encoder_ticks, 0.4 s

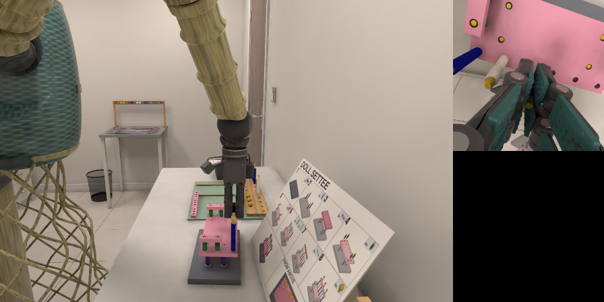R joints 123 47 20 116 -86 -41 70, 613 -357 149, 0 0 -100, 28 96 0, 4. Torso joints 821. Base. Camera 412 -1042 493, 25 94 -25, 97 -25 0
3449,2579,2273,3372,1070,1578,2842,4,821,0,0,2048

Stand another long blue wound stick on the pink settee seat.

3445,2574,2271,3369,1070,1584,2917,1,822,0,0,2048
